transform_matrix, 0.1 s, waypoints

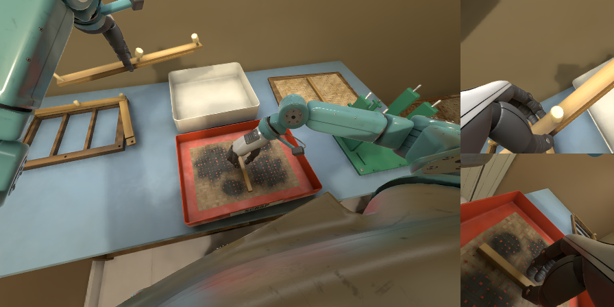R 368 -184 32, 4 6 -100, 25 97 7, 16, tips 15 30 125, 24 61 126, 6 62 125. L 648 19 269, 6 -5 -100, -99 -8 -6, 24, tips 16 -27 124, 25 -66 125, 7 -66 125. Base. Head -26 57. Camera 137 -30 513, 49 -23 -84, -44 -90 0
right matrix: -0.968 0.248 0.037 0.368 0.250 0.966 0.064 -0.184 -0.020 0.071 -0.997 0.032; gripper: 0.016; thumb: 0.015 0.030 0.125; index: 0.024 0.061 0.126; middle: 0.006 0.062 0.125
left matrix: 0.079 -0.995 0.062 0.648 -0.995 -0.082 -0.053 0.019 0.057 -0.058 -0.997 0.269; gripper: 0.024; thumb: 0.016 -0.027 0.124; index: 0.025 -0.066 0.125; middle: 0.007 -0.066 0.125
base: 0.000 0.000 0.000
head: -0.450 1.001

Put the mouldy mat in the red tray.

right matrix: -0.968 0.248 0.037 0.375 0.250 0.966 0.064 -0.187 -0.020 0.071 -0.997 0.048; gripper: 0.039; thumb: 0.015 0.019 0.125; index: 0.024 0.074 0.126; middle: 0.006 0.073 0.125
left matrix: -0.062 -0.997 0.054 0.648 -0.996 0.059 -0.060 0.020 0.057 -0.058 -0.997 0.270; gripper: 0.010; thumb: 0.017 -0.045 0.119; index: 0.023 -0.057 0.122; middle: 0.006 -0.058 0.122
head: -0.447 1.000
